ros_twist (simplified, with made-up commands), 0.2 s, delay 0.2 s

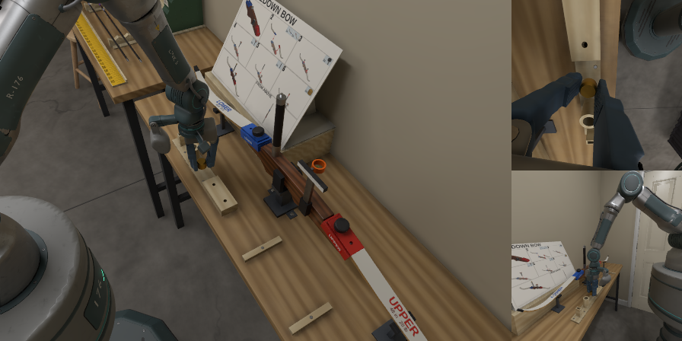R 410 334 57, 0 0 -100, -100 1 0, 25. Base. Camera 389 -381 843, 17 63 -76, 97 -23 3

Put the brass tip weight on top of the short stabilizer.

twist: {linear: {x: 0.095, y: -0.051, z: 0.232}, angular: {x: 0.02, y: 0.00, z: 1.19}}
gripper: {position: 0.000}
cmd_vel: {linear: {x: 0.000, y: 0.000}, angular: {z: 0.00}}
